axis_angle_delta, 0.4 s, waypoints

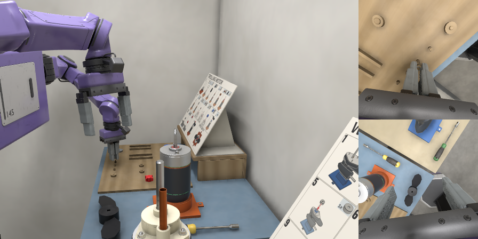R 413 -146 335, 13 -11 -98, -63 -77 0, 94. L 290 357 52, 1 0 -100, -76 -65 -1, 9. Base. Camera 598 -827 535, -3 97 -26, 100 3 0

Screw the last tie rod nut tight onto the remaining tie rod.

right position: 0.0 0.0 0.0
left position: 9.2 -9.4 8.4; rotation: 0.00 -0.01 1.00 17.3; gripper: 0.6
base: 0.0 0.0 0.0
